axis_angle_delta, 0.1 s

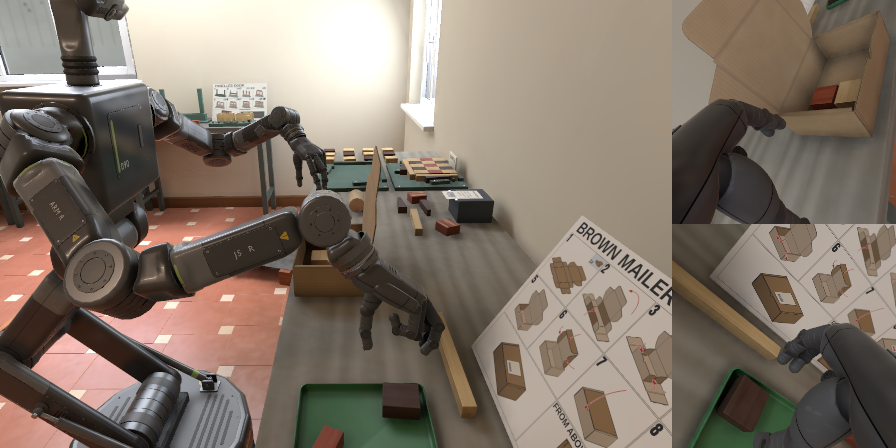R 633 -420 895, -1 -13 -99, 100 -4 -1, 69, tips 15 5 124, 24 89 125, 7 88 125, -10 40 66, -21 39 59. L 461 248 934, 13 -16 -98, -61 77 -21, 96, tips 15 12 123, 24 -105 125, 6 -106 125, -10 -40 66, -22 -39 60. Base. Camera 556 -932 1304, -2 92 -39, 100 1 -2

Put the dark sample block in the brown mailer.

right position: 0.7 -1.3 -0.2; rotation: -0.07 -0.12 -0.99 3.2; gripper: 6.9; thumb: 0.0 -0.1 0.0; index: 0.0 0.0 0.0; middle: 0.0 0.0 0.0; ring: 0.0 0.0 0.0; little: 0.0 0.0 0.0
left position: 0.0 0.0 0.0; thumb: 0.0 -0.1 0.0; index: 0.0 -0.2 0.0; middle: 0.0 0.0 0.0; ring: 0.0 0.0 0.1; little: 0.0 0.0 0.0
base: 0.0 0.0 0.0
